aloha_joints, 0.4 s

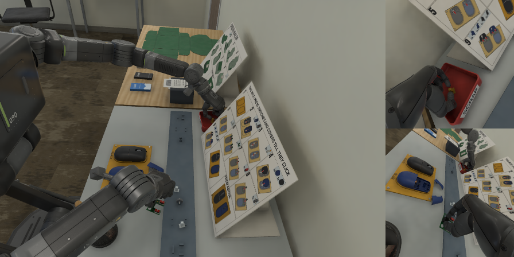R joints 73 56 -72 105 93 -59 -25, 468 -174 878, 0 0 -100, 37 93 0, 2, tips 15 34 124, 16 57 125, 7 45 63, -10 43 56, -22 41 51. L joints 73 38 -72 57 81 -44 -11, 681 276 811, 5 -3 -100, -91 41 -6, 6, tips 17 -32 106, 19 -61 108, 6 -45 64, -10 -42 57, -22 -41 52. Torso joints 250. Base. Camera 525 -576 1493, 6 76 -65, 100 -2 7
[1.280, 0.658, -1.260, 0.987, 1.413, -0.777, -0.188, 0.06, 0.017, -0.032, 0.106, 0.019, -0.061, 0.108, 0.006, -0.045, 0.064, -0.010, -0.042, 0.057, -0.022, -0.041, 0.052, 1.280, 0.976, -1.256, 1.835, 1.628, -1.030, -0.433, 0.02, 0.015, 0.034, 0.124, 0.016, 0.057, 0.125, 0.007, 0.045, 0.063, -0.010, 0.043, 0.056, -0.022, 0.041, 0.051, 0.250, 0.000, 0.000, 0.000]

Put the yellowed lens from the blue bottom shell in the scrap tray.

[1.283, 0.662, -1.260, 0.996, 1.409, -0.781, -0.180, 0.05, 0.017, -0.032, 0.107, 0.018, -0.062, 0.108, 0.006, -0.043, 0.074, -0.010, -0.041, 0.065, -0.022, -0.040, 0.057, 1.274, 0.996, -1.249, 1.830, 1.645, -1.033, -0.461, 0.00, 0.016, 0.043, 0.121, 0.017, 0.049, 0.123, 0.007, 0.045, 0.063, -0.010, 0.044, 0.056, -0.021, 0.041, 0.051, 0.250, 0.000, 0.000, 0.000]
